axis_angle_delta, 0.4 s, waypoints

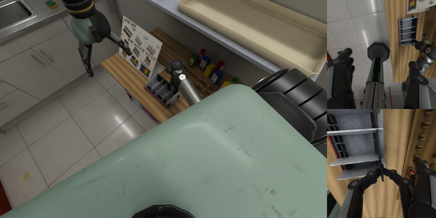R 468 -359 100, 3 -14 -99, 24 -96 14, 0, tips 0 -9 144, 23 78 145, 0 7 146, -23 78 145. L 484 -39 503, 0 0 -100, 0 -100 0, 126, tips 0 76 145, 23 -74 147, 0 -74 147, -23 -74 147. Base. Head -31 66. Camera 106 -32 820, 35 -21 -91, -52 -86 0

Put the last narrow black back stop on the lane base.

right position: 0.0 0.1 -0.6; rotation: -0.94 -0.35 -0.02 2.0; thumb: 0.0 1.0 -0.5; index: 0.0 0.0 0.0; middle: 0.0 -1.2 -0.5; ring: 0.0 0.0 0.0
left position: 0.0 0.0 0.0
base: 0.0 0.0 0.0
